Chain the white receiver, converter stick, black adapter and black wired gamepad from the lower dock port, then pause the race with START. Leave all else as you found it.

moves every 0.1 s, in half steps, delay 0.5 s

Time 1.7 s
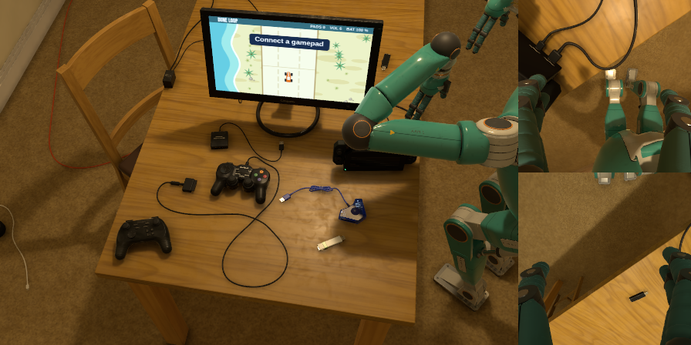C556 R645785559500600500425500434126t500425646i512574647m488574647e702740606 L596804507500600500575500566126t500575645i512426647m488426647e542774465

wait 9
R494502498t500501500i500499500m500499500 L496496498t500499500i500501500m500501500
R467510485t500509500i500491500m500491500 L475476483t500491500i500509500m500509500e498460450
R437518471t500512500i500488500m500488500 L453454468t500488500i500512500m500512500
R422520462t500511499i500489499m500489499 L444444461t500489500i500511500m500511500e509434398
R425520465t500508499i500490499m500490499 L448448464t500492500i500511500m500511500
R457512480t500506500i500489500m500489500 L469466479t500494500i500511500m500511500
Rt500506500i500488500m500488500 L490490494t500494500i500511500m500511500
R500502502t500506500i500488499m500488499 Lt500494500i500511500m500511500
Rt500507500i500488494m500488494 Lt500493500i500511500m500511500
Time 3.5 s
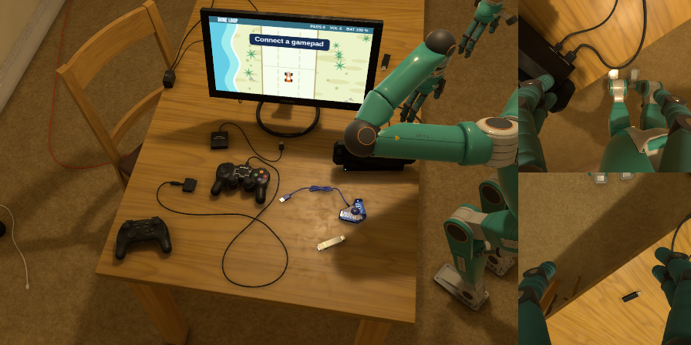C556 R635787555500600500425500434111t500435646i512563647m488563647e693740604 L590797502500600500575500566111t500565646i512437647m488437647e541767455

Rt500508500i500487488m500487488 Lt500492500i500511500m500511500
Rt500509499i500487486m500487486 Lt500492500i500512500m500512500
Rt500509495i500489490m500489490 Lt500491500i500512500m500512500
Rt500509491i500490495m500490495 Lt500491500i500512500m500512500
Rt500510489i500498499m500498499 Lt500491500i500512500m500512500
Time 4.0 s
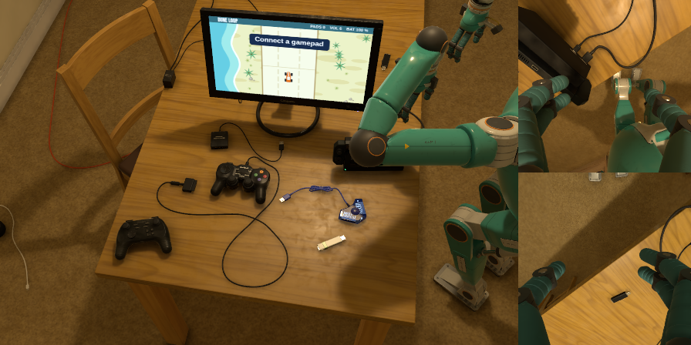C556 R627790552500600500425500434083t500446646i512545646m488545646e682741601 L584792499500600500575500566085t500555646i512453647m488453647e543760443

Rt500512489i500496500m500496500 Lt500489500i500513500m500513500
Rt500510493 Lt500488499i500506499m500506499
Rt500507496 Lt500487499i500505499m500505499
Rt500505499 Lt500487500i500503500m500503500
Rt500496503i500497499m500497499 Lt500497499i500504499m500504499
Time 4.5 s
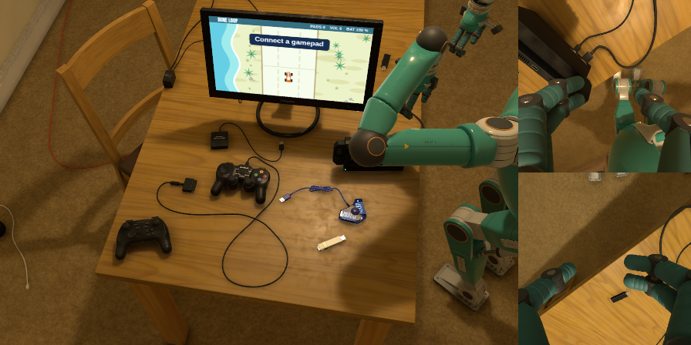C556 R627790552500600500425500434049t500460639i512526631m488526631e682741602 L584792498500600500575500566054t500542646i512470647m488470647e543760443

Rt500502500i500499500m500499500 Lt500488495i500512496m500512496
Rt500503499 Lt500496499i500502499m500502499
Ri500501500m500501500 Lt500488497i500506498m500506498 B500503504
Lt500503502i500494502m500494502 B501508511
Lt500499501i500500501m500500501 B502514518
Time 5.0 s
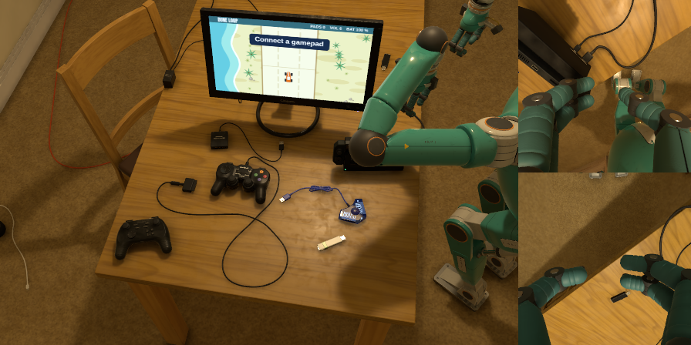C556 R627790552500600500425500434033t500473630i512524631m488524631e682741602 L584792499500600500575500566025t500523646i512481647m488481647e543760443

Lt500505503i500495502m500495502 B502519525
R498500498 B502524531
Li500497501m500497501 B502528537
Lt500501500 B502531541
B502533544
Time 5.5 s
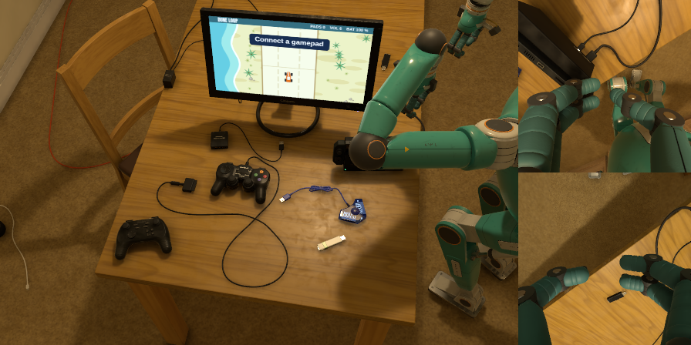C556 R624790549499600500426500433031t500475629i512523631m488523631e679741601 L582792495500600500573500568014t500516643i512485645m488485645e542760440

B502534546
B502535548
B503535547
B503534545
B502532542
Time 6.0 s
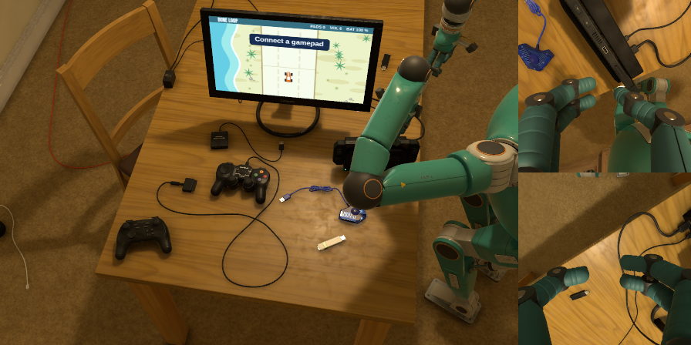C556 R603790531500600500436500423031t500475629i512523631m488523631e653741591 L568792472500600500564500577020t500519646i512482647m488482647e537760414

B502529538
B502525533
B502520528
B501515521
B501510513
